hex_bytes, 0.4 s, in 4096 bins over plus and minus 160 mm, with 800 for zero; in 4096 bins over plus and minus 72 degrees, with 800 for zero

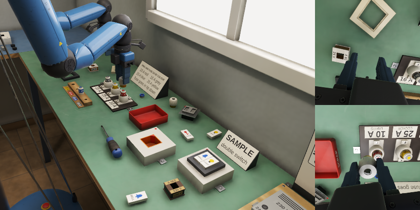R -120 503 1066, 0 100 0, -68 0 74, 34. L -243 514 1412, 0 100 0, 53 0 -85, 38. Base. Camera 635, 2 50 86, 100 -4 0

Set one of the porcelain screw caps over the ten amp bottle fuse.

800800800800800800FFF8008008008008008009968B197F803
